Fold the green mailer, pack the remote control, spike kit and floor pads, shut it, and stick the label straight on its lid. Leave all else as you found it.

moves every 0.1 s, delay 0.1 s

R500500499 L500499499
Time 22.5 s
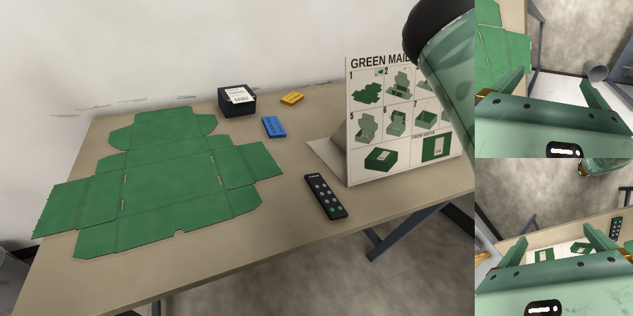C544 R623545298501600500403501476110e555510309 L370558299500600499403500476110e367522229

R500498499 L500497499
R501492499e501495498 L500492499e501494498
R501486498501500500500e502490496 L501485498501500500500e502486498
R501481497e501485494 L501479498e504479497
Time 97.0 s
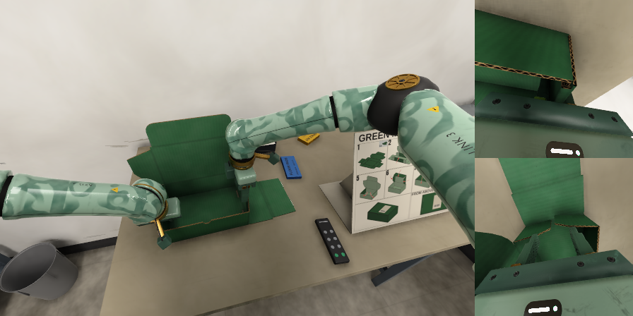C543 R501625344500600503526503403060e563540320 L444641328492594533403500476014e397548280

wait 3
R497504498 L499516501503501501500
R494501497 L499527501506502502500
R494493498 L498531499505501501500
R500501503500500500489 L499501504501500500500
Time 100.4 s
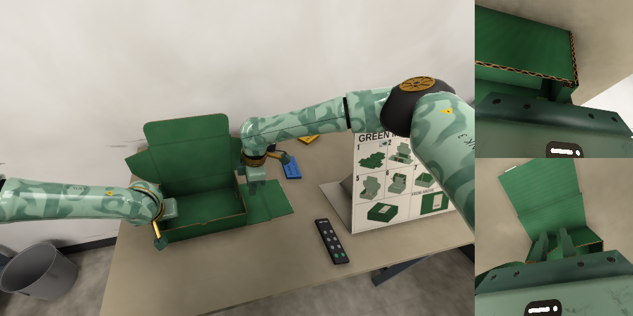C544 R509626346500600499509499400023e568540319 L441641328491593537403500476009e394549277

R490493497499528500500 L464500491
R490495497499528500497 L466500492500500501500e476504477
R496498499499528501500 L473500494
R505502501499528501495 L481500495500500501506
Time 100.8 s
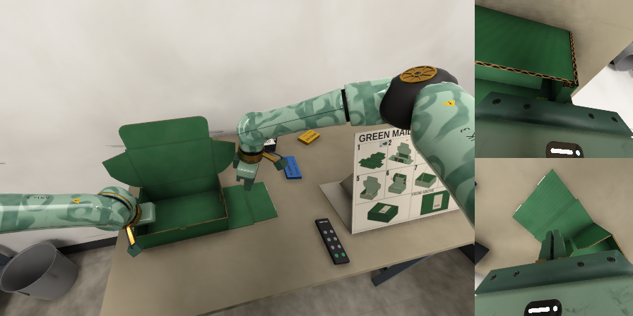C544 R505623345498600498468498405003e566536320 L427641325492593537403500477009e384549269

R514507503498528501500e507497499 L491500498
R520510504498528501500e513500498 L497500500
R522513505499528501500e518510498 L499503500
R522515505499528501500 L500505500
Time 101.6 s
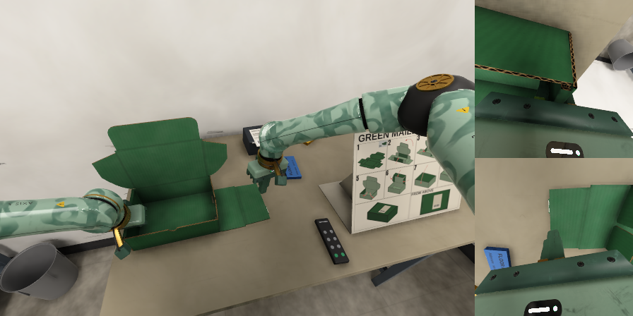C543 R519632349494600498408494460000e576540318 L422642324491593536403500477015e381549266

R507505503500510500500e504502499
Re500499500
hold
R500500500
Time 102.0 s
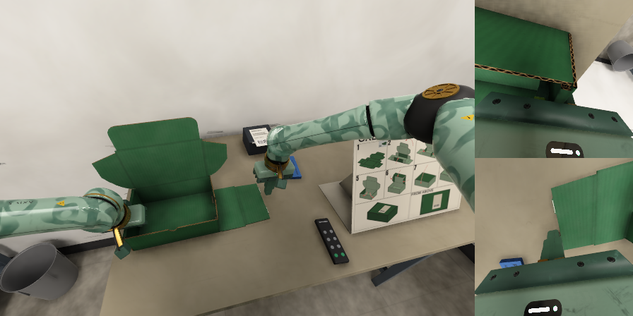C543 R523635350493600498403493476000e578542318 L422642324492593535403500477015e381549266

R500502500
R501509500
R502516499
R501520499
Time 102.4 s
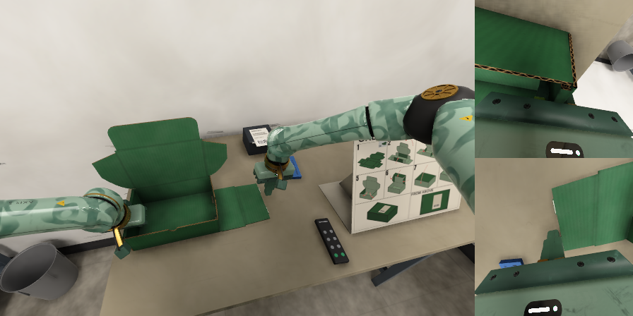C543 R523637350493600498403493476000e578543318 L422642324492593535403500477015e381549266

R498518500
R493511499
R491504498
R492501499
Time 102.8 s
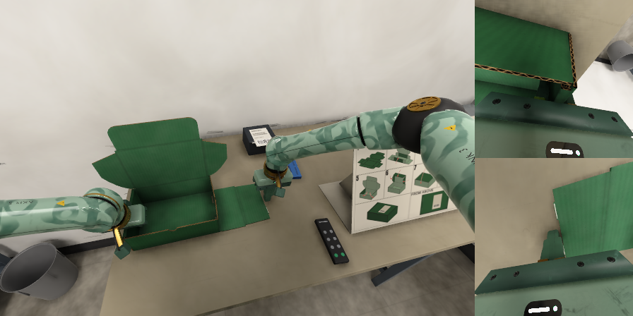C543 R522644349493600498403493476000e576547318 L422642324492593535403500477015e381549266

R494499499
hold
hold
R496493499498500508500
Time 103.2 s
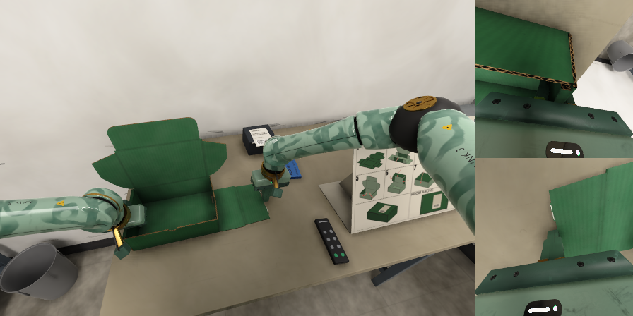C543 R521643349494600498403494476000e575547318 L421642324492593535403500477015e381549266

R495487499496500515500
R494484498495500521500
R492483498494500524500
R488483497494500525500
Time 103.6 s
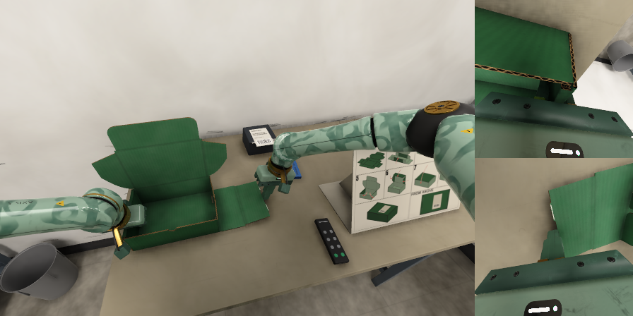C543 R521639349476597494406476477000e584549315 L421642324492593535403500477015e381549266

R485482497494500524500
R481482496495500520500
R481485496497500516500
R497498500499500507500
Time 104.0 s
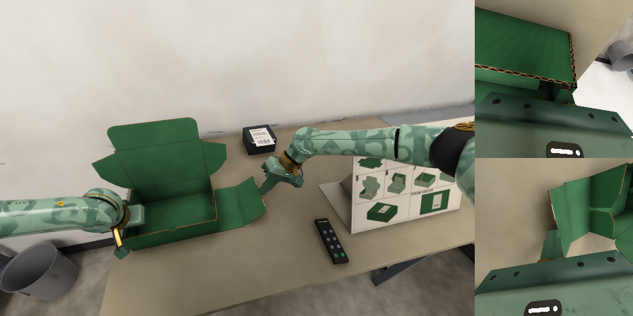C543 R516632348447583487419445480000e593555310 L421642324492593535403500477015e381549266

R516513504500500498500
R522522505502500490500
R519525505503500486500e492495505
R510520503503500487500
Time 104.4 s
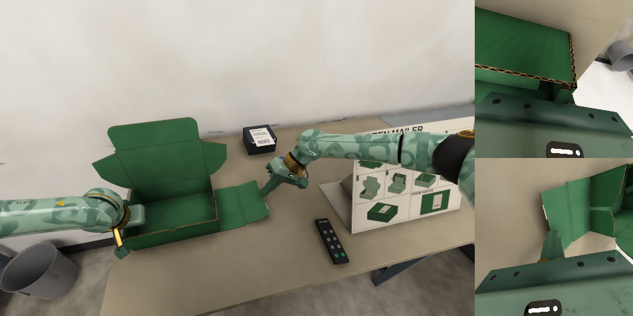C543 R520635348447584487419445480000e594557309 L421642324492593535403500477015e381549266

R502515501502500490500
R494508500501500497500
R488502498500500504500
R486497497498500509500
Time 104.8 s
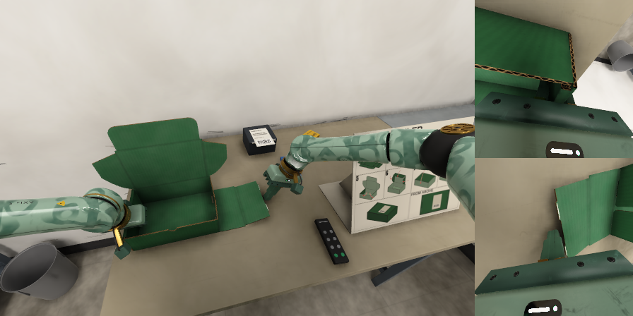C543 R522642349458590489412457478000e590557311 L422642324492593535403500477015e381549266

R486493497497500512500
R481485495497500513500
R475480493497500512500
R476480495498500507500
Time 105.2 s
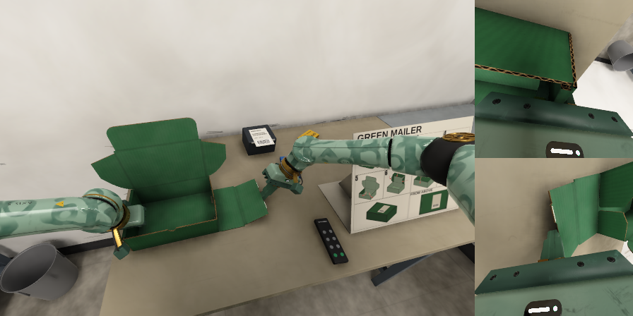C543 R516639348445582487420443480000e592560310 L421642324492593535403500477015e380549266

R479484495
R480492495
R483502496
R485509496
